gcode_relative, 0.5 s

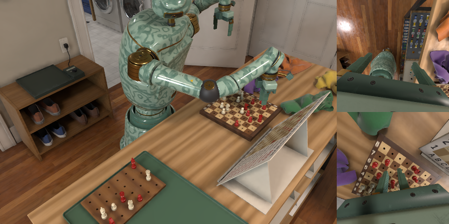R 623 -19 861, 1 0 -100, 50 -86 1, 24. L 263 429 946, 0 0 -100, 89 -46 1, 110. Base. Camera 742 -1084 1630, -38 67 -64, 88 47 -3

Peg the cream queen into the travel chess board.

T1 G91 G1 X-49.3 Y-103.1 Z7.2 A0.0 B0.0 C0.0 S23.9
